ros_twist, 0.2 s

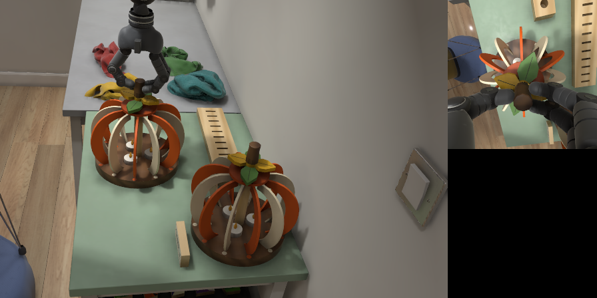R 639 -78 244, 0 0 -100, 98 -21 0, 20, tips 0 -23 158, 15 19 160, -15 20 160. Base. Camera 580 -1170 830, 23 79 -57, 97 -19 13

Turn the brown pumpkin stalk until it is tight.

twist: {linear: {x: 0.002, y: 0.001, z: -0.002}, angular: {x: 0.00, y: 0.00, z: -1.47}}
gripper: {position: 0.005}
thumb: {thumb_x: 0.000, thumb_y: 0.000, thumb_z: 0.000}
index: {index_x: 0.000, index_y: 0.000, index_z: 0.000}
middle: {middle_x: 0.000, middle_y: 0.000, middle_z: 0.000}
cmd_vel: {linear: {x: 0.000, y: 0.000}, angular: {z: 0.00}}
